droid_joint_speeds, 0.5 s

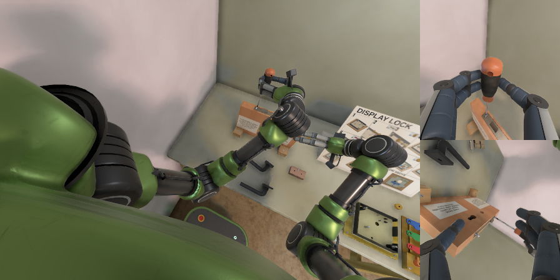R joints 12 13 111 32 -104 -104, 547 -138 232, 6 91 -41, -47 39 79, 90, tips 0 -54 145, 12 53 147, -12 53 146. L joints -37 19 113 -45 -68 133, 633 64 373, 66 69 -30, 72 -69 -1, 25, tips 0 21 144, 12 -21 146, -12 -21 146. Torso joints 637. Base. Camera 92 28 825, 43 22 -88, 46 -89 0

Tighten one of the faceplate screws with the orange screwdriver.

[0.00, 0.01, -0.02, 0.00, 0.00, 0.00, 0.29, 0.000, 0.000, 0.000, 0.000, 0.000, 0.000, 0.000, 0.000, 0.000, 0.64, -0.33, 0.47, 2.05, 0.08, -1.46, 0.92, 0.000, 0.000, 0.000, 0.000, 0.000, 0.000, 0.000, 0.000, 0.000, 0.000, 0.000, 0.000, 0.000]
